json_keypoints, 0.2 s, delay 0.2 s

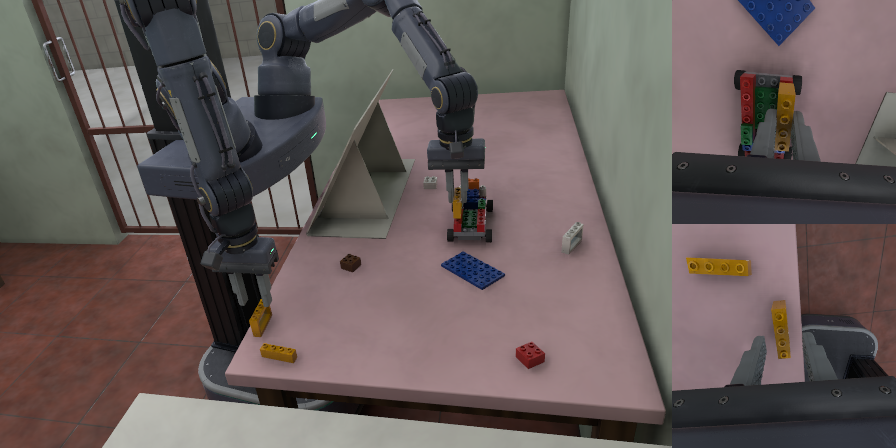R 270 -433 806, 0 0 -100, -99 -15 0, 38. L 560 -61 842, 0 0 -100, -99 -16 0, 15. Base. Camera 809 -1093 1417, -40 77 -50, 91 39 -14
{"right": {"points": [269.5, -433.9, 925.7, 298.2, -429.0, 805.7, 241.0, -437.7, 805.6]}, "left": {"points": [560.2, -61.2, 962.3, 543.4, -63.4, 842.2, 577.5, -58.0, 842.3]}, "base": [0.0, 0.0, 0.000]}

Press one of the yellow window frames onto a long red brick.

{"right": {"points": [269.6, -433.8, 925.6, 298.2, -429.0, 805.7, 241.1, -437.7, 805.6]}, "left": {"points": [561.2, -61.1, 954.6, 551.5, -62.2, 834.6, 571.2, -59.1, 834.7]}}
